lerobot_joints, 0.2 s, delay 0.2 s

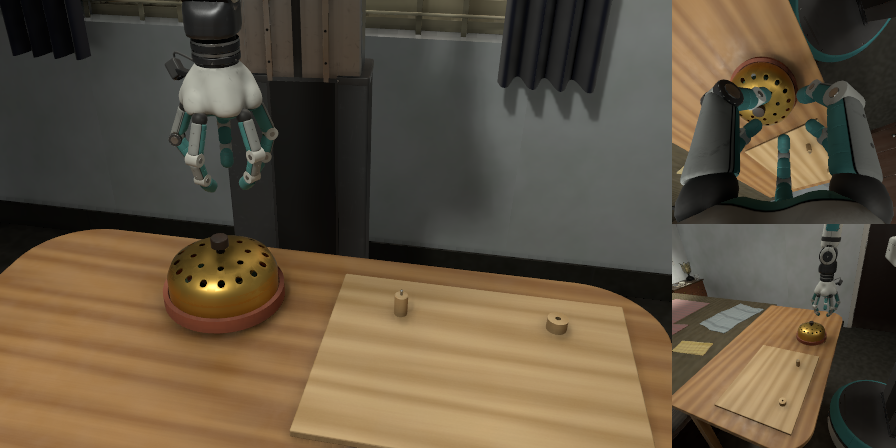R joints 2 40 135 -1 5 -89, 394 -13 170, 0 0 -100, 4 100 0, 60, tips 0 -38 147, 36 -12 146, 22 30 146, -23 31 146, -36 -12 146. Torso joints 870. Camera 1182 229 570, -85 -10 -51, -12 99 -1
{"j1.pos": 2.2, "j2.pos": 40.1, "j3.pos": 134.8, "j4.pos": -0.9, "j5.pos": 4.9, "j6.pos": -89.2, "grip.pos": 38, "thumb_x.pos": 0.0, "thumb_y.pos": -37.7, "thumb_z.pos": 146.8, "index_x.pos": 35.9, "index_y.pos": -11.7, "index_z.pos": 146.2, "middle_x.pos": 22.2, "middle_y.pos": 30.4, "middle_z.pos": 146.4, "ring_x.pos": -22.5, "ring_y.pos": 30.6, "ring_z.pos": 146.2, "little_x.pos": -36.0, "little_y.pos": -12.0, "little_z.pos": 146.4, "t1.pos": 869.7}

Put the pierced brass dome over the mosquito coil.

{"done": true}
